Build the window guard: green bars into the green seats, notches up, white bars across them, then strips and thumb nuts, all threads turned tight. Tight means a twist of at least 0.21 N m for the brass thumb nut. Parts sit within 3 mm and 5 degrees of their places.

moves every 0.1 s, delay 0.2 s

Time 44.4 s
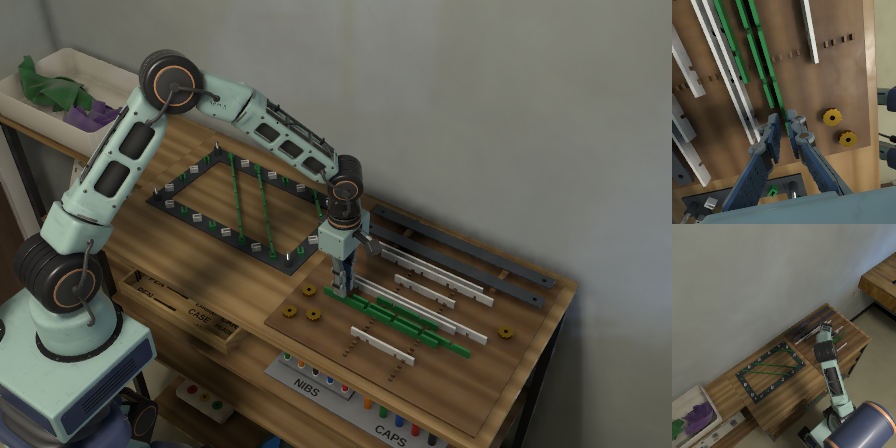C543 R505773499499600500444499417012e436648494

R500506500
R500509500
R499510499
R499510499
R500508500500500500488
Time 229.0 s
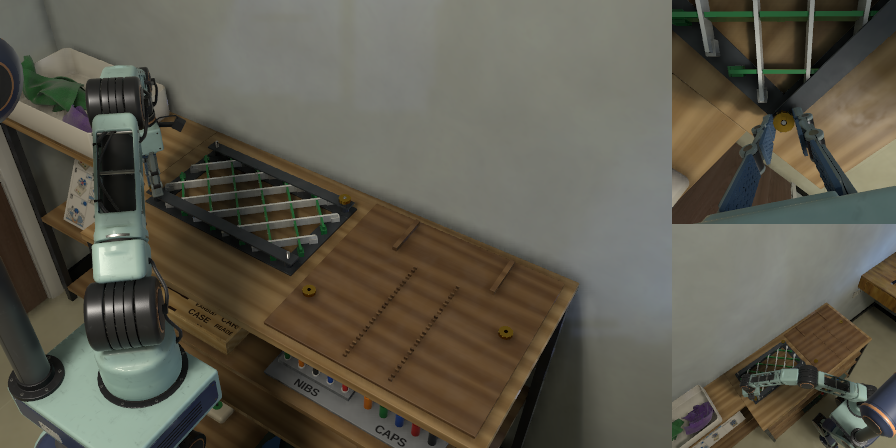C543 R392774584498600499524500403028e407667506

R501499500498555499500
R501499500498555500500
R501499500499554500500
R500499500499555500500
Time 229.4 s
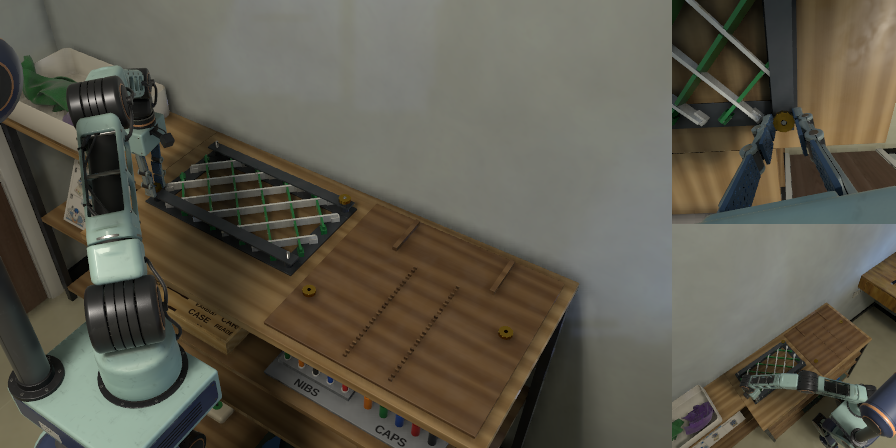C543 R393774585499600499444499417028e400667505

R500499499499554500500e485504498
R500499499499555500500
R500499499499554500500
R500499499499555500500
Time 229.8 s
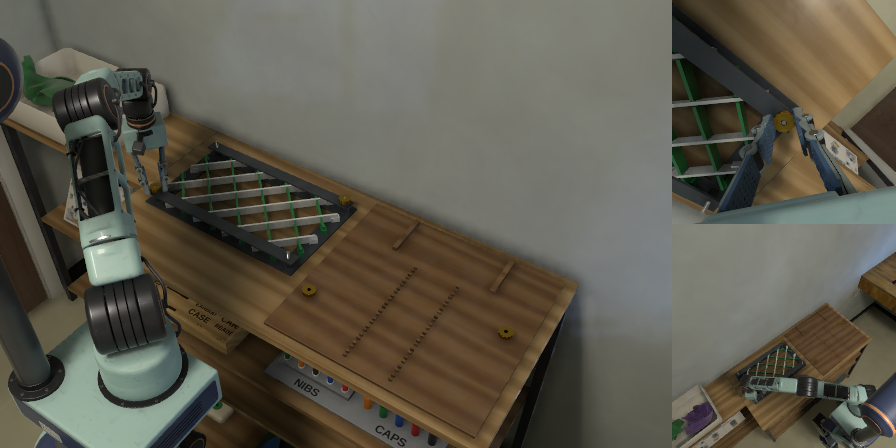C543 R393774585499600499401499485028e394669504

R500499499499554500500
R500499499499555500500
R499499499499556500500e486507498
R499499500499555500500
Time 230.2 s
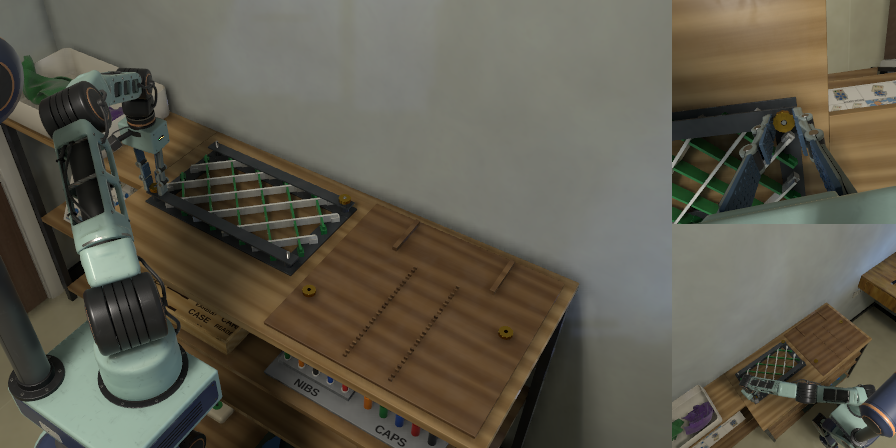C543 R393774585499600499422500563028e390671504

R499499500499555500500
R499499500499555500500
R499499500499556499500
R499499500498555500500e488511499
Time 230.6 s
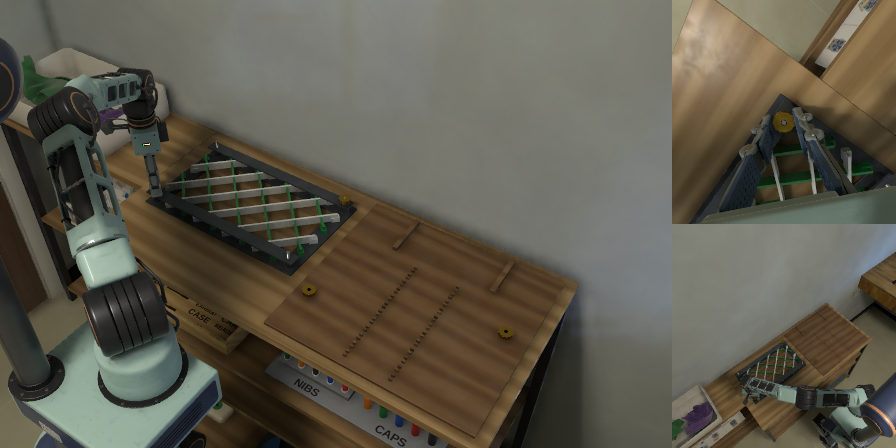C543 R393774584498600500494500600028e385673503

R499499500499554500500
R499499500499555500500
R499499500499554500500
R499499500499550500500
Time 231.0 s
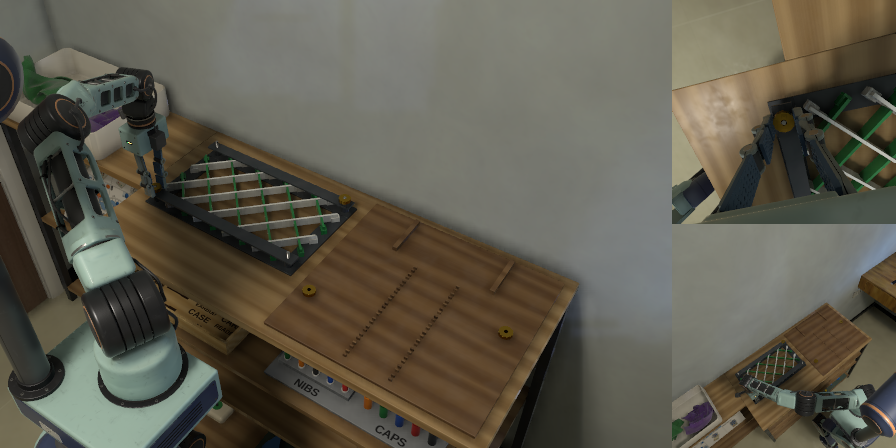C543 R393774584499600499570501572028e380677502

R499499500499531500500
R499499500500508500510
R499499500500479500500
R499500500500456500500e505496500
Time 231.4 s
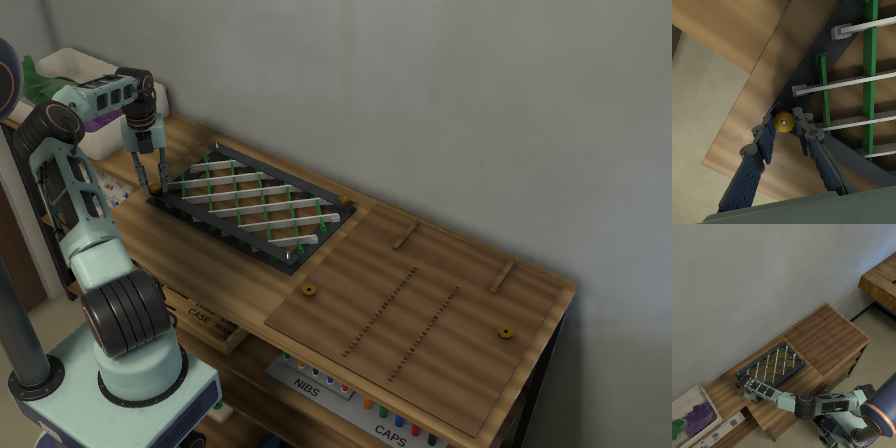C543 R393774584499600499598501522028e378679502

R501501500501446501500
R501500500501445501500
R502499500500446500500
R500500500500445500500
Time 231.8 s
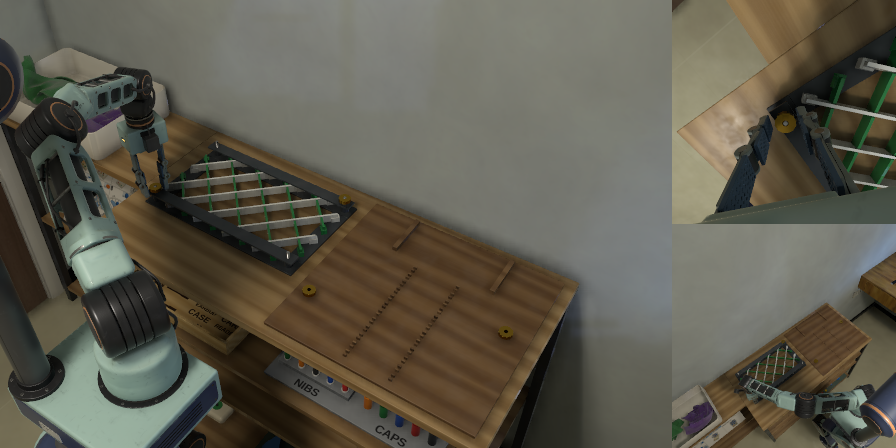C543 R393774584499600499565501576038e381676502

R500500500501445500500e507494501
R500500500501446500500
R500500500501445500500
R501500500500445500500
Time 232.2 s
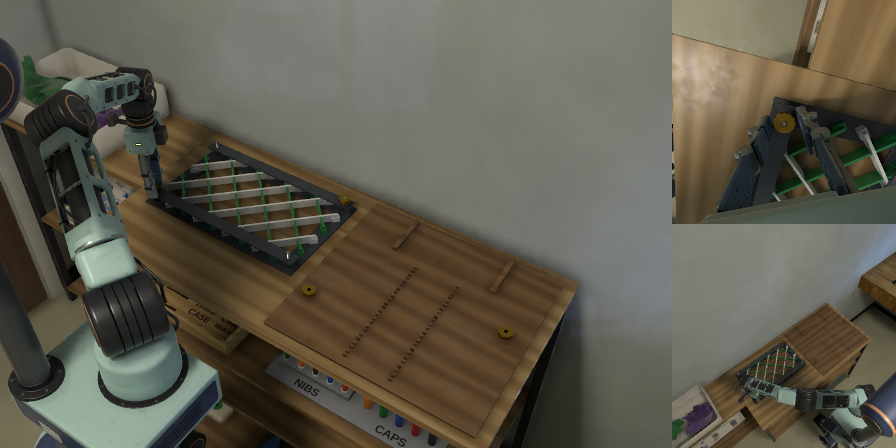C543 R393774584499600499488501599038e385673503

R501500499500445500500
R500500500501445501500
R500500500501445501500
R500500500500446500500e509498502
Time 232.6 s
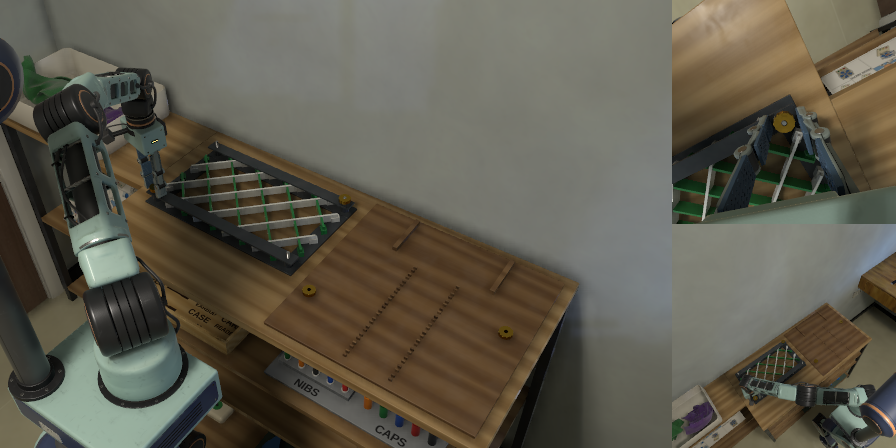C543 R393774584499600499419500558038e391670504

R500500501500445500500
R500500500501446500500
R501500500501445500500
R500500499500445500500
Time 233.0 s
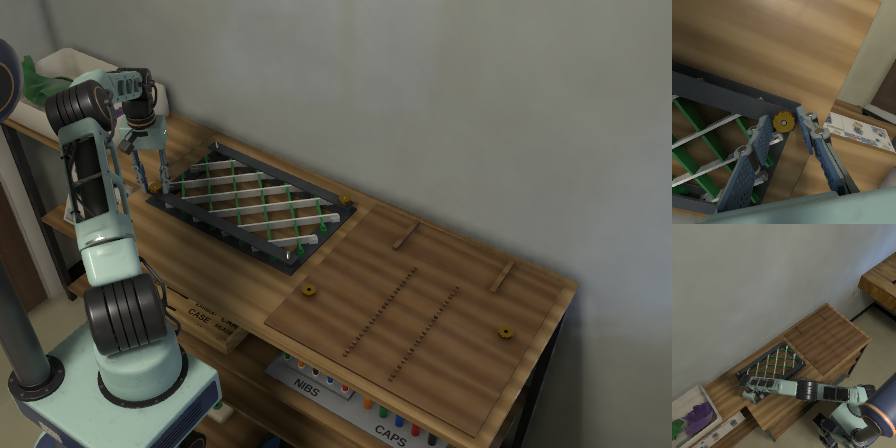C543 R393774584499600499402499480038e396668505

R500500500500446500500
R500500500501446500500
R500500500501446501500e511498502
R500500500500446501500
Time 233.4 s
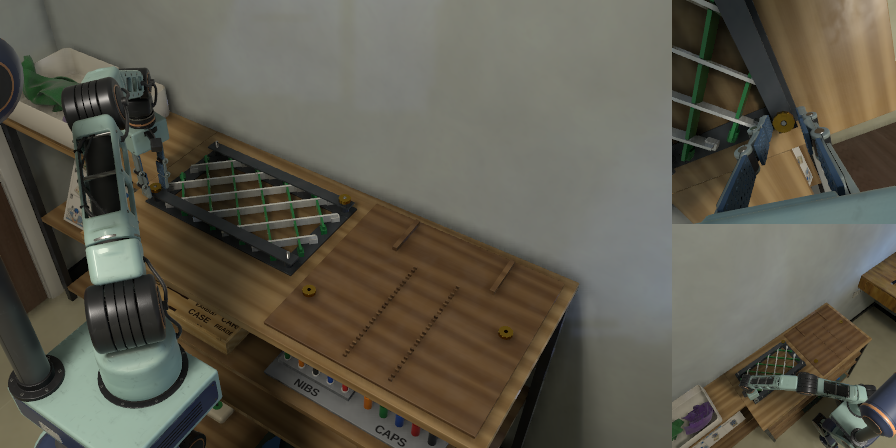C543 R393774584499600499450499414038e402667506

R501500500500446500500
R500500500501446500500
R500500500501445500500
R500500500501446500500
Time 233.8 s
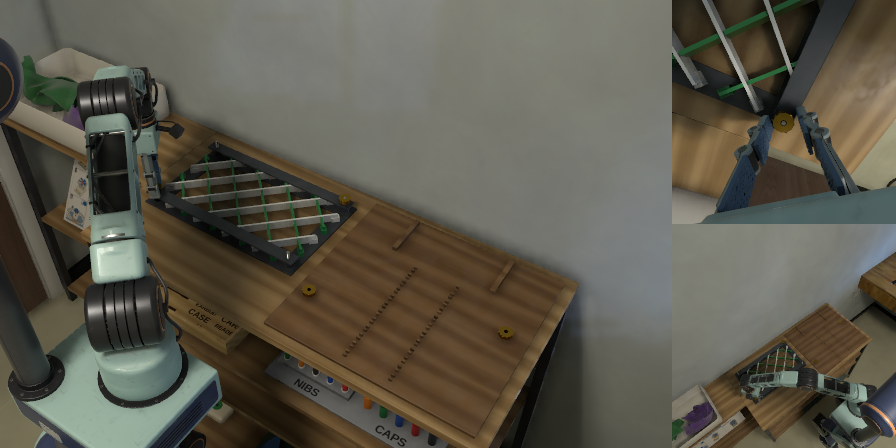C543 R393774584499600499529499404038e408667507

R500501500500445501500
R500500500500445501500e511502502
R501500500501445500500
R500500500501449500500
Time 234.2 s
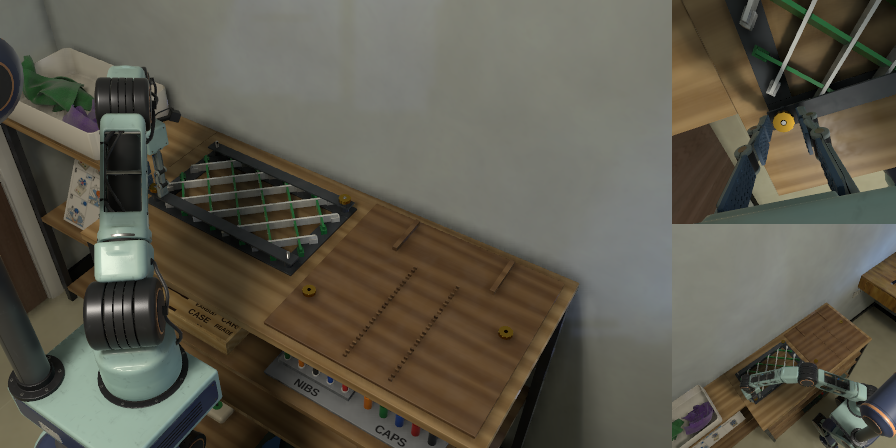C543 R393774584499600499590500457038e413668508

R500500500500469500500
R500501500500489501500
hold
hold
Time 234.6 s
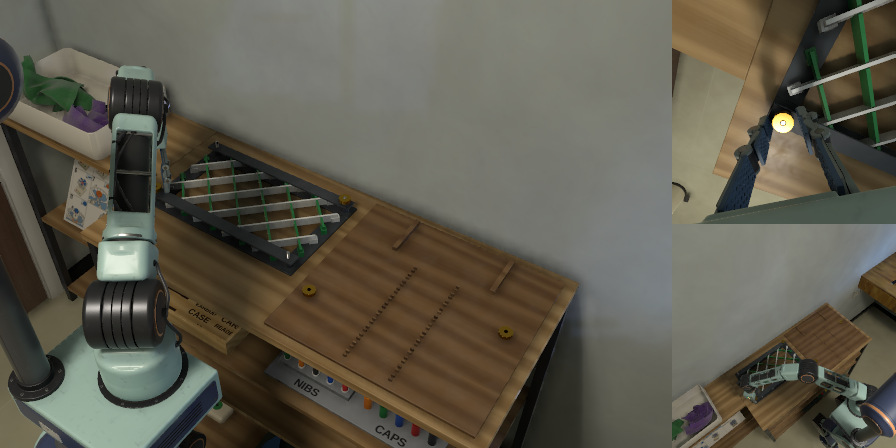C543 R393774585499600499599501515038e416668508

R500500500499523499462
R500500500499546499500
R499500500500554500500
R500499500500555500500
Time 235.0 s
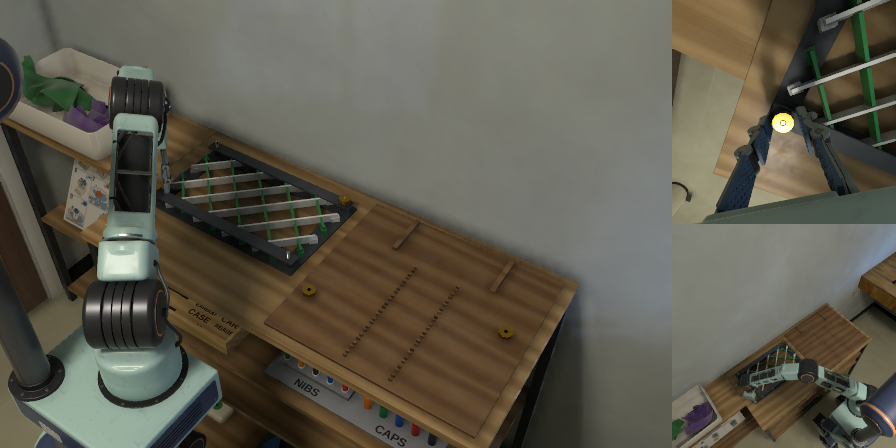C543 R393774584499600499600501491035e414668508

R501499500499555500500
R501499500499554500500e484499497
R501499500499555499500
R501499500499555499500
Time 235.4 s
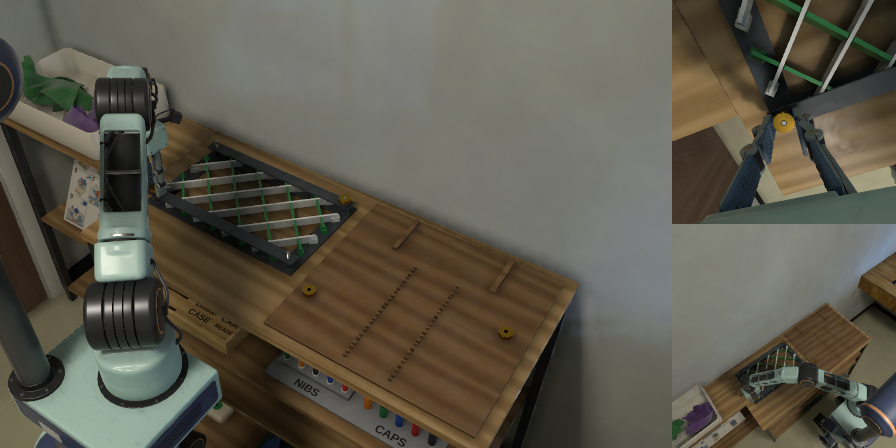C543 R393775584498600499561500421028e409667507

R501499500499555499500
R500499500499555499500
R500499500499556499500
R500499500499555500500
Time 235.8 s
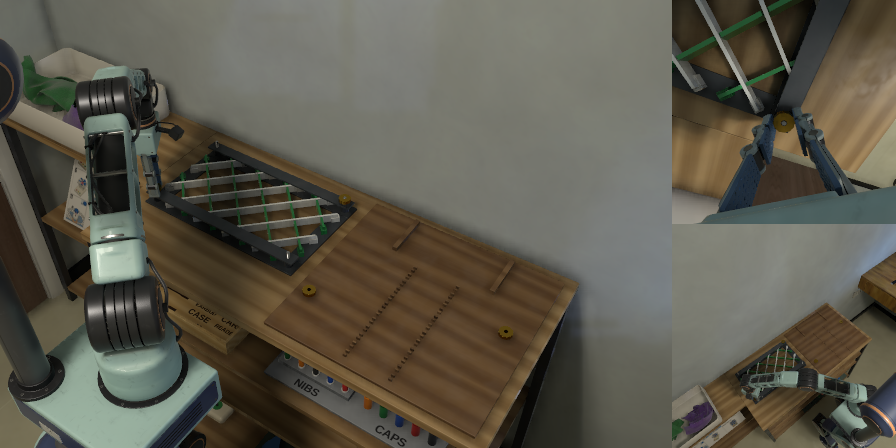C543 R393775584499600499483499401028e403667506

R500499500499554500500
R500499500499555500500e485504498
R500499500499556500500
R500499500499552500500
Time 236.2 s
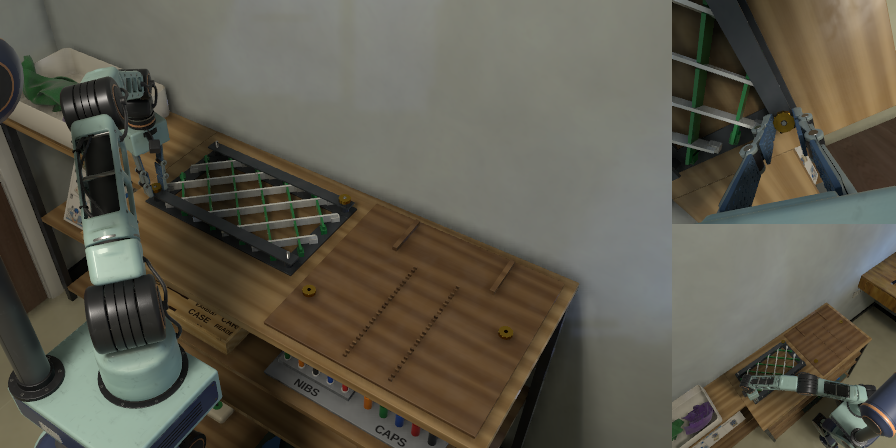C543 R393775584499600499416499446028e397668505

R500499500499539500500
R500499500500526500500
R500499500500520500500
R500499500500519500500
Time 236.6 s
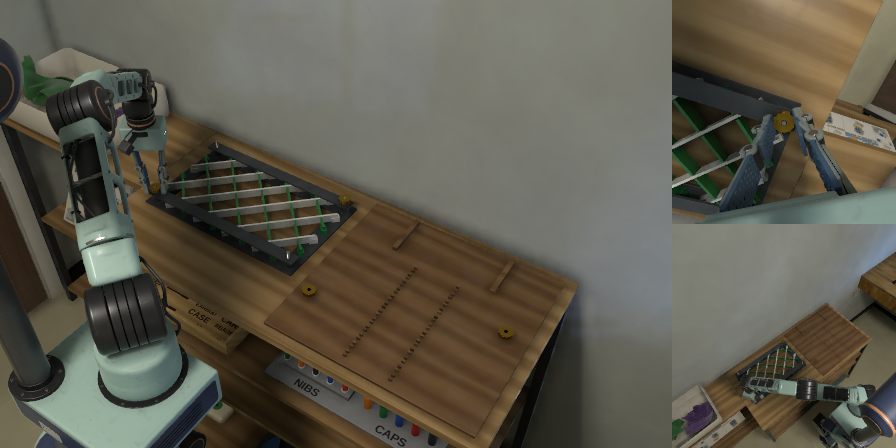C543 R393775585499600499400499510028e393670504

R500499500500518500500
R500499500500520500500
R500499500499533500500e491505499
R500499500499547501500
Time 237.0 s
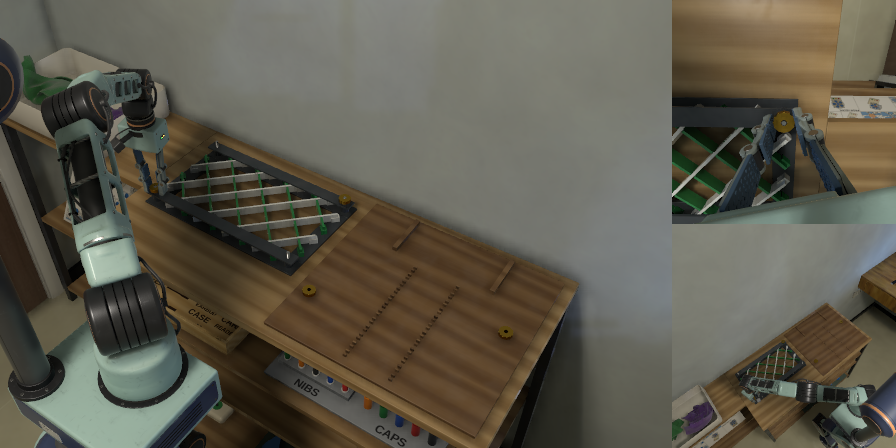C543 R393775585499600499408500538028e391670504

R499499500500553500500
R499499500500552500500
R499499500500539500500
R499499500500526500500
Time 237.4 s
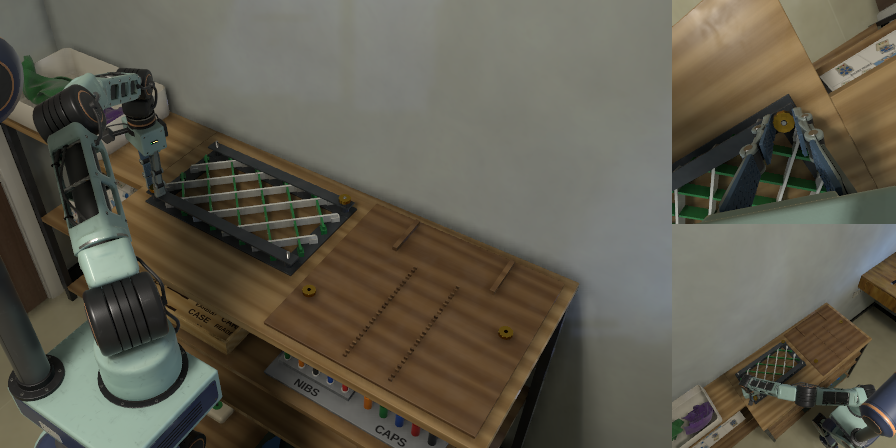C543 R393775584499600499453501588028e387672503

R499499500500519500500
R499499500500518500500
R499499500500518500500e494504499
R499499500500521500500
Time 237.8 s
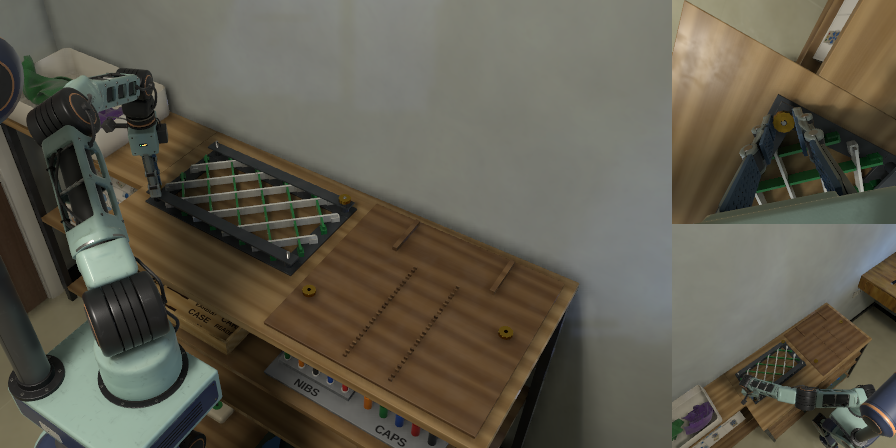C543 R393775584499600499492501600028e385673503

R499499500499534500500
R499499500499547500500
R499499500499553500500
R499500500499554500500e490509499
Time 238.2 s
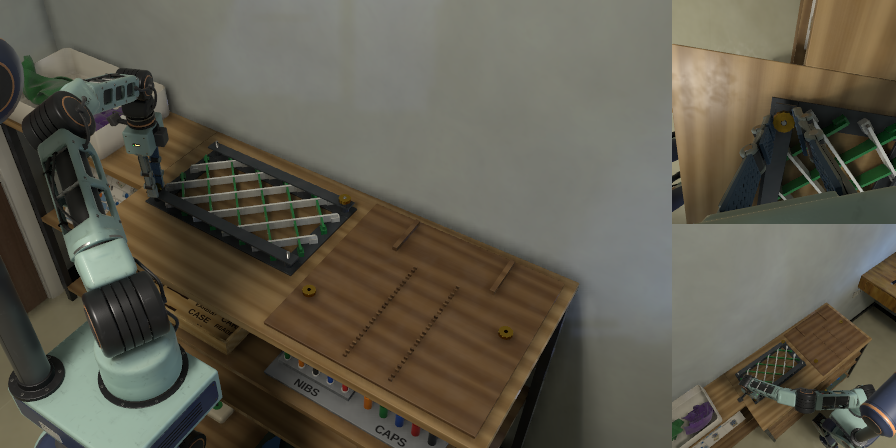C543 R393775584499600499535501594028e382676503

R499500500499555500500
R499500500499551500500
R499500500500532501500
R499500500500510501510
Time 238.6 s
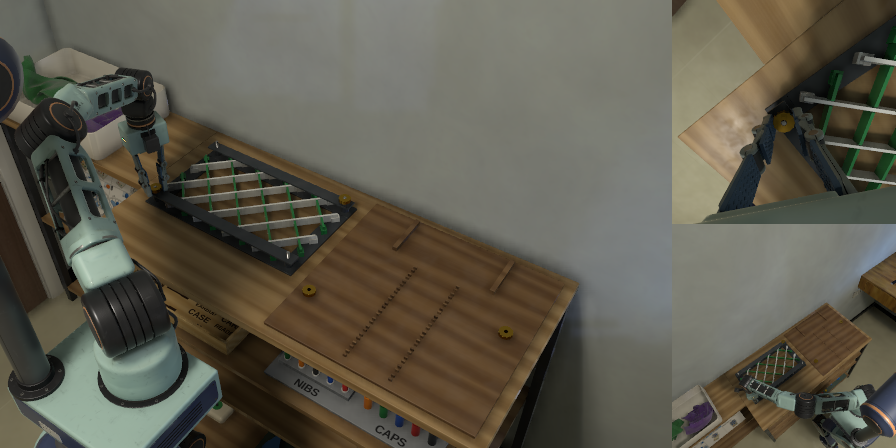C543 R393775584500600499592501539028e378679502

R499500500500494501500
R499500500500485501500
R501500499500482500500
R501500499500482500500
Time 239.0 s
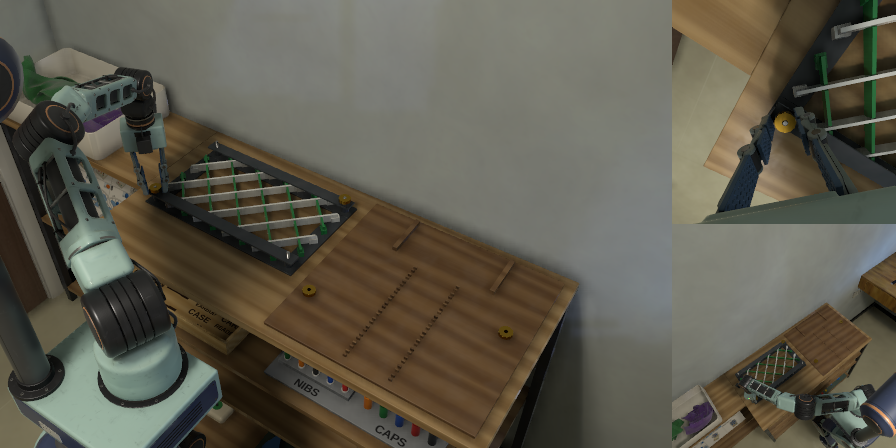C543 R392775585499600499596501529038e378679502

R500500500500482500500e501500500
R501500501500479500500
R500501500500466500500
R500500500501453500500
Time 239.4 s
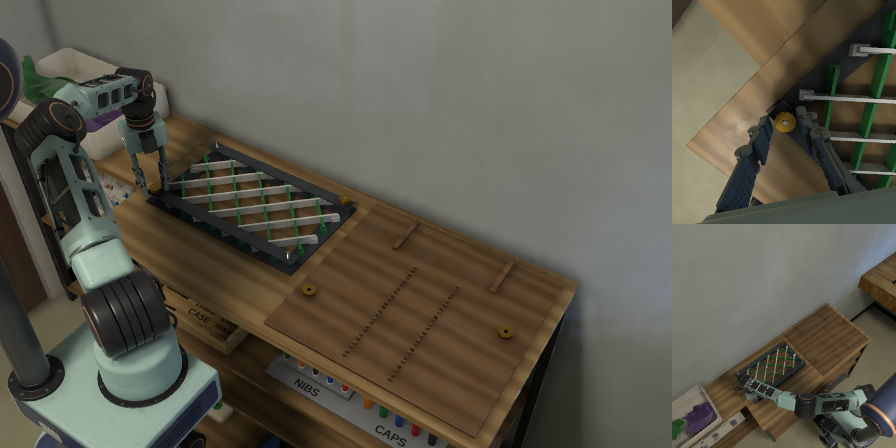C543 R393775584499600499584501554038e379678502

R501500500501446500500
R500500500500446500500e509494501
R500500500500446501500
R500500500500445501500
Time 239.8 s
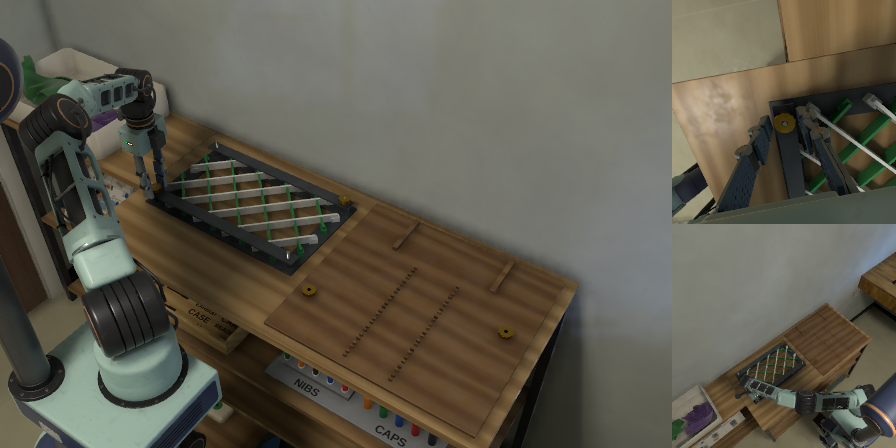C543 R393775584499600499529501596038e383675503

R501500500501446500500
R500500500501446500500e508494501
R500500499500445500500
R500500500500445500500
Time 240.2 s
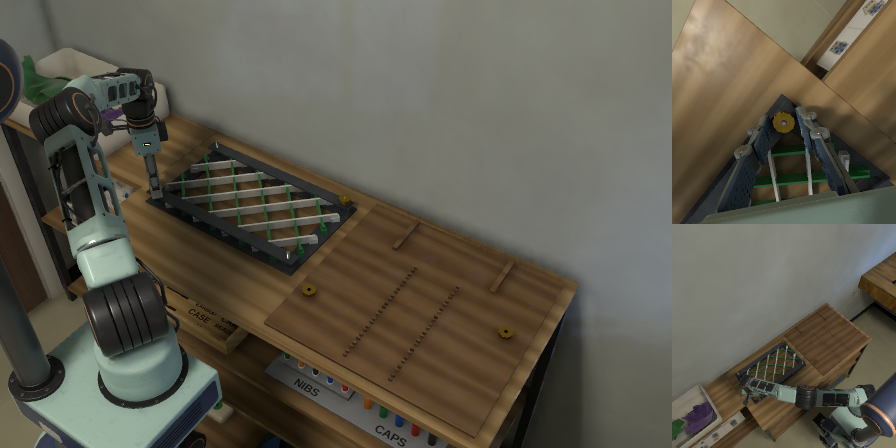C543 R393775584499600499449500586038e388672503

R501500501501446501500
R500500500501445501500
R500500500500445500500e510497502
R500500500500446500500
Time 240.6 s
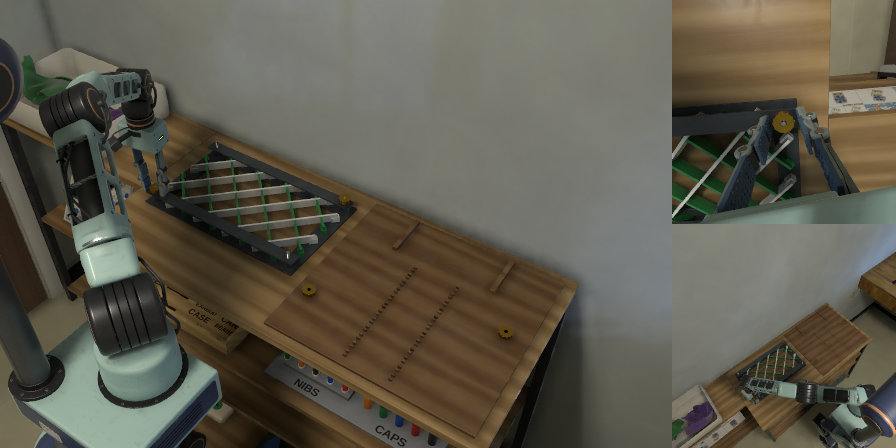C543 R393775584499600499402499520038e394669504

R500501500501446500500
R501500500501446500500
R500500500500445500500
R500500500500445501500
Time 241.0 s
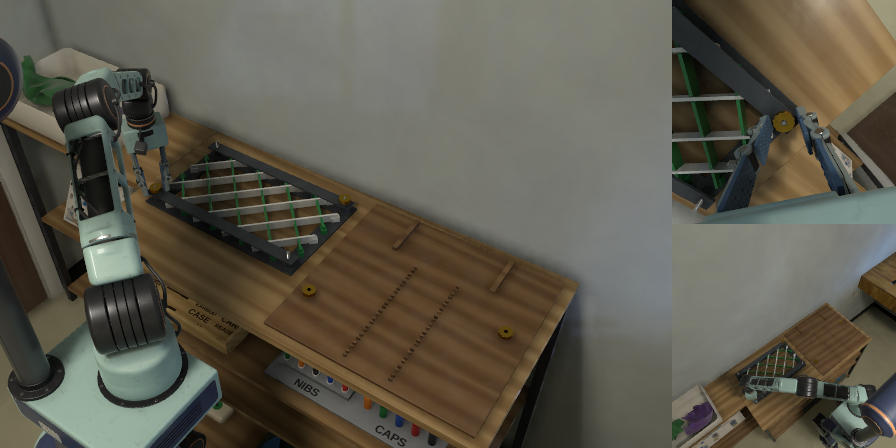C543 R393775584499600499418499442038e399668505

R501500500501445501500e511499503
R500500500501444500500
R499500500501445500500
R500500500500449500500
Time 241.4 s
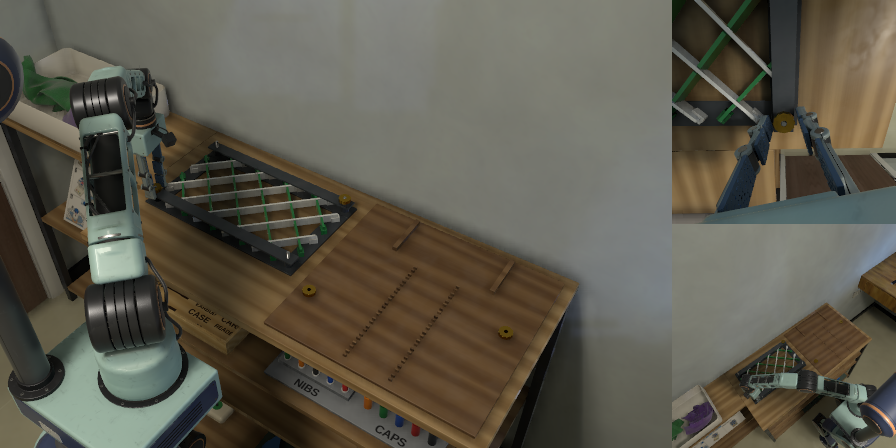C543 R393775584499600499488499401038e404667506

R501500500500467500500
hold
hold
hold
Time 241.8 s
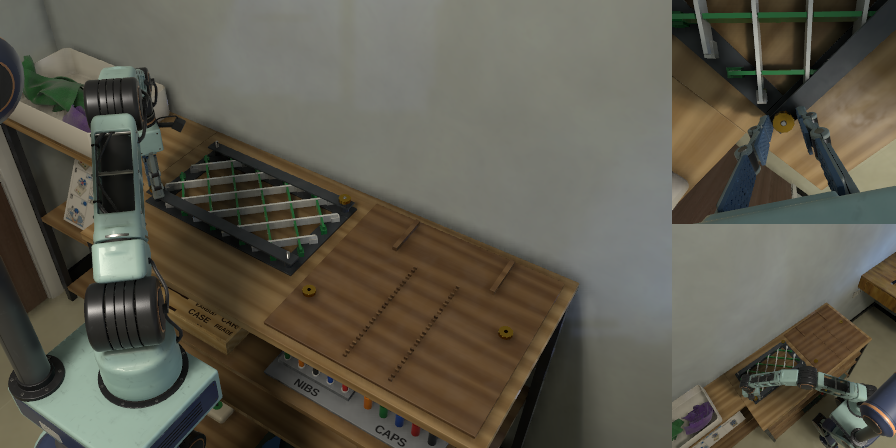C543 R393775584499600499546499411038e408667507

R500500500500520500462
R500500500500541500500
R500501500500549500500
R500500500499549500500
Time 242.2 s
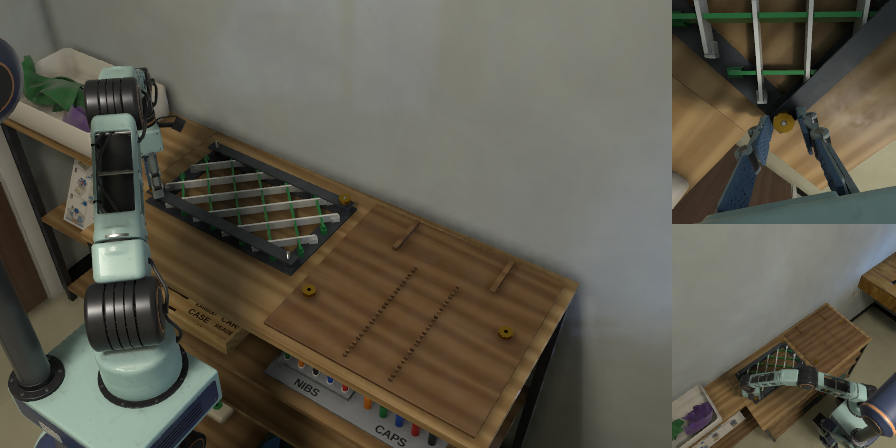C543 R393775584499600499527499404036e406667507

R500500500499548500500e486502498
R500500500499548500500
R500500500499548500500
R500500500499548500500
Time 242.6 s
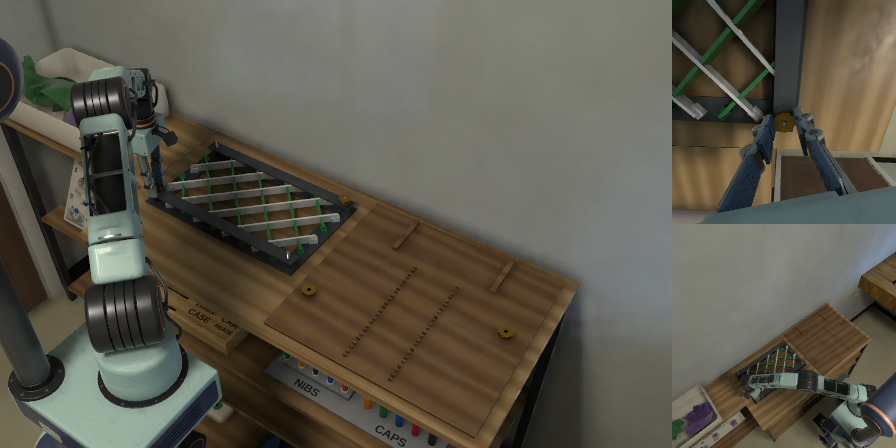C543 R393775584499600499455499410028e401668506

R500500500499549500500
R500500500499549500500
R500500500499548500500
R500500500499549500500e486505497
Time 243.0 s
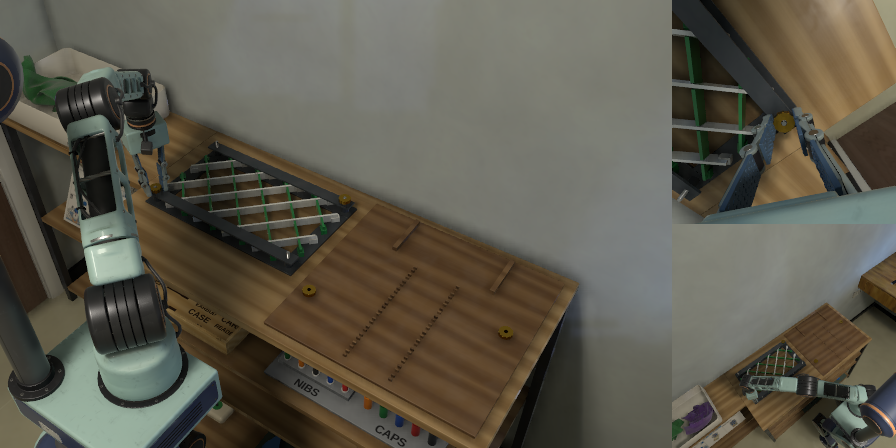C543 R393775584499600499407499463028e396669505

R500500500500549500500
R500501500500549500500
R500501500499549500500
R500501500499547500500
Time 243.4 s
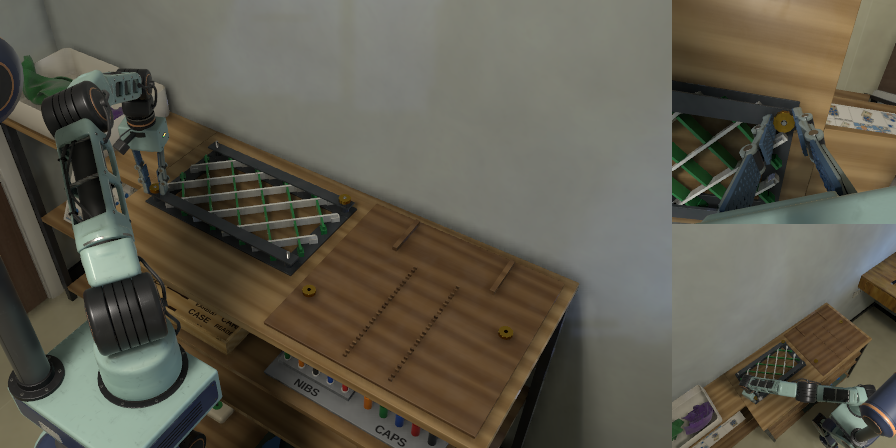C543 R393775584499600499406500535028e390670504

R500501500499540500500
R500501500500532500500
R500501500500527500500
R499501500500526500500
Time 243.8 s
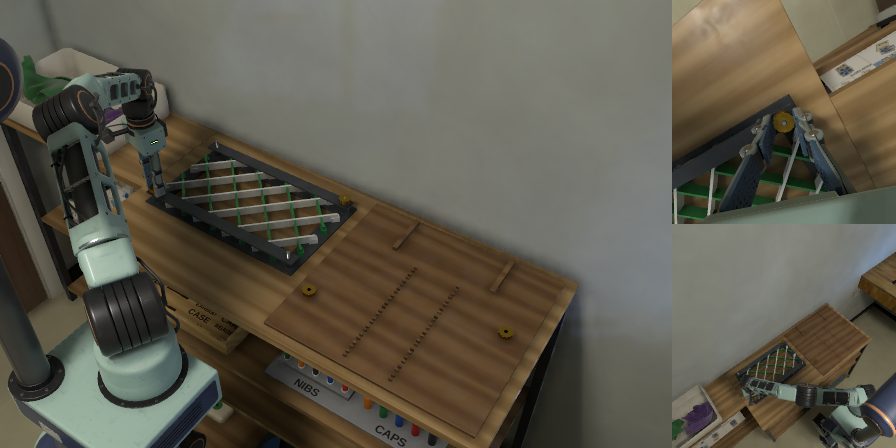C543 R393775584499600499445501584028e387672504

R499501500500526500500e492505499
R499501500500526500500
R499501500500526500500
R499501500500527500500
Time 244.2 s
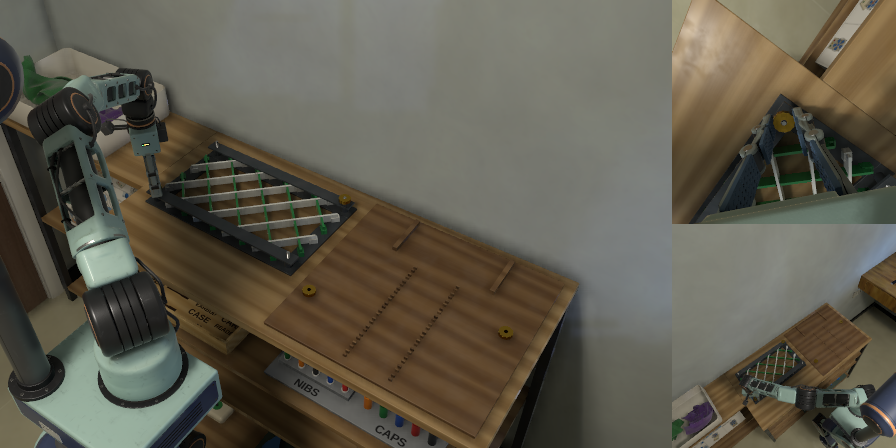C543 R393775584499600499483501598028e385674503

R499500500500527500500
R500500500500493500500
hold
hold
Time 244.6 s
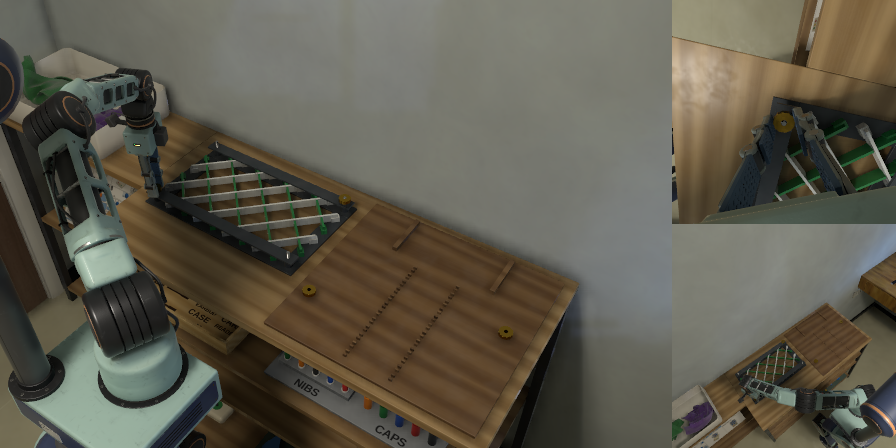C543 R393775584500600499516501599028e384674503

hold
hold
R500500500500503500500
R500500500500505500500
R500500500500505500500
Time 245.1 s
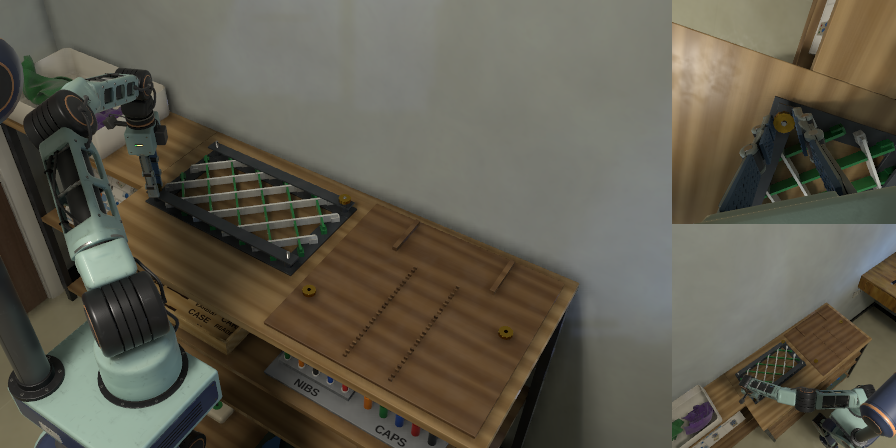C543 R393775584499600499502501600028e384674503

hold
hold
R500500500500502500512
hold
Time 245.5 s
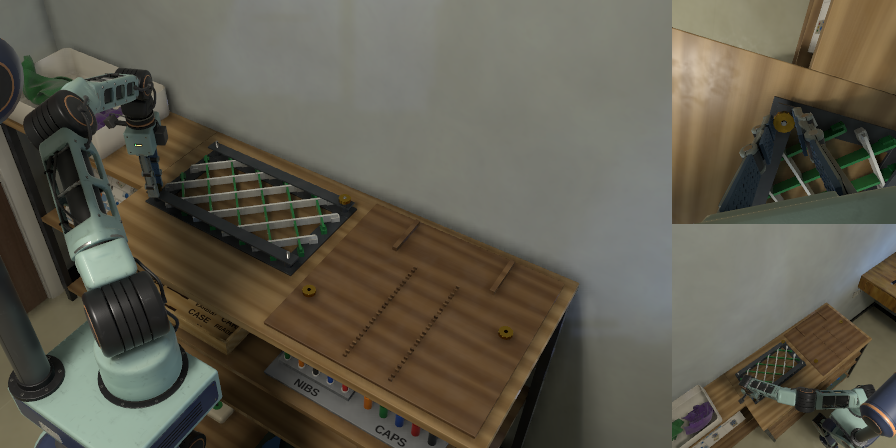C543 R393775584500600499505501600028e384674503

hold
hold
R500499500
R500495500
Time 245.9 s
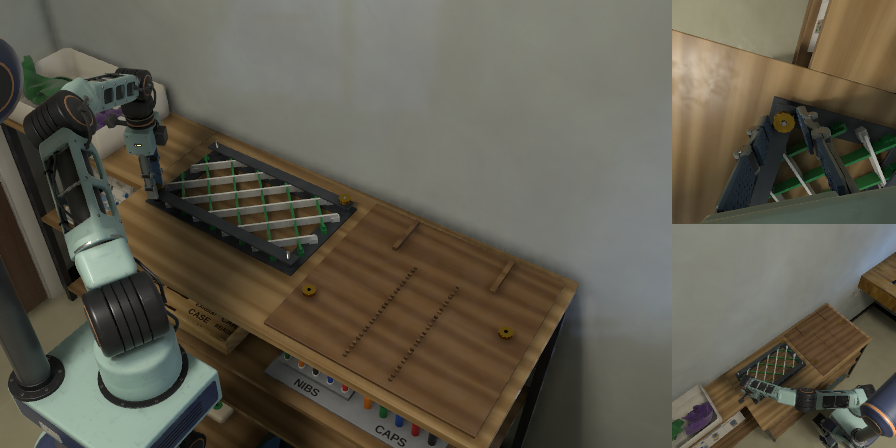C543 R393775584500600499507501600040e384674503

R501489500
R502483499500499500500
R505481496500497500504
R515488488500493500500
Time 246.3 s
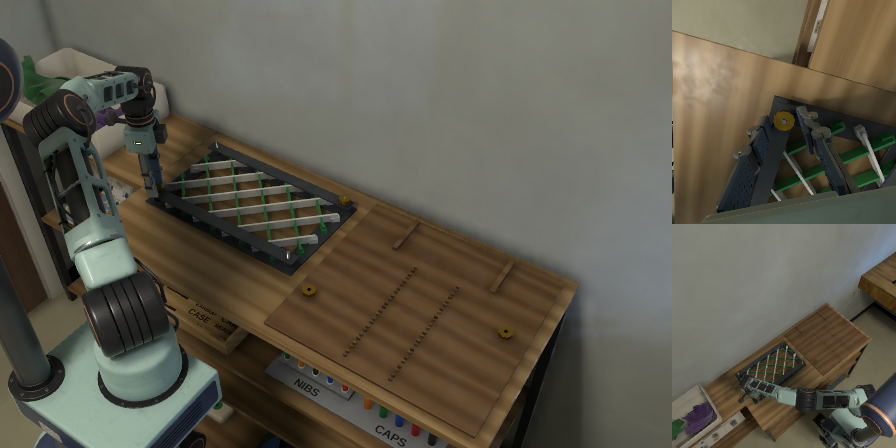C543 R393771584500600499507501600040e384672502

R526495480500489500500
R534499472500485500500e508474487
R538500469500483500500e511473486
R541500467500482500500e516474487
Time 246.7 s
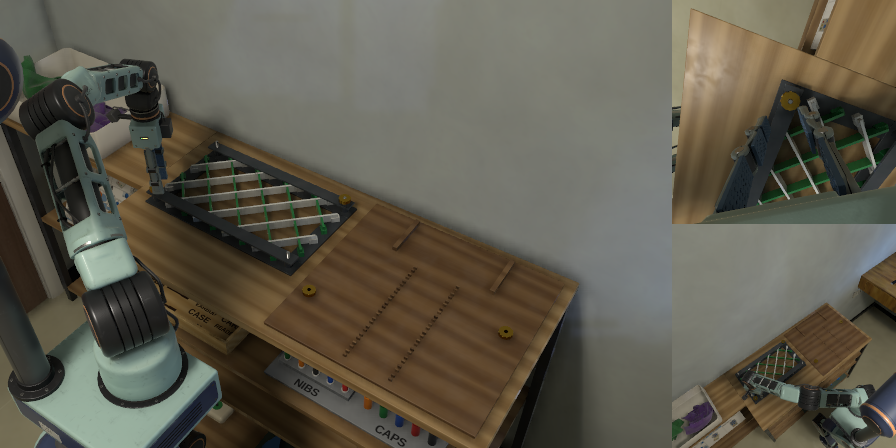C543 R401767578499600499494501600044e387662497

R543500466500481500500
R541500467500481499500
R540500468499481499500
R540500468499482500500
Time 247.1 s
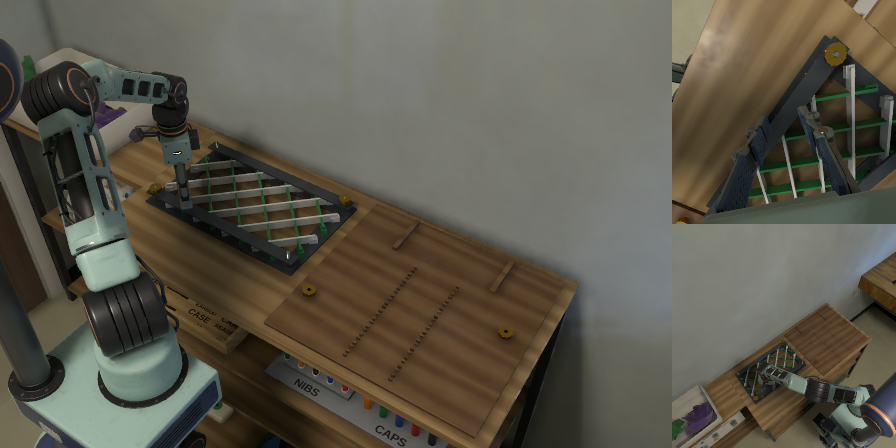C543 R419767563499600500466499594044e396650491

R541500467499482500500
R541499466500481499500
R541500466500481499500
R541500467499482500500e522489490
